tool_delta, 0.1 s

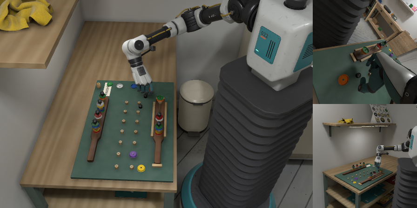R -48 994 1070, 0 100 -1, 50 -1 -87, 24, tips 16 20 106, 16 74 107, 7 44 74, -10 40 66, -21 39 59. Base. Camera 1048, 0 71 70, 100 0 0

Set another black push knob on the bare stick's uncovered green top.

R498496520500500500501i500500500m500500500r500500500l500500500
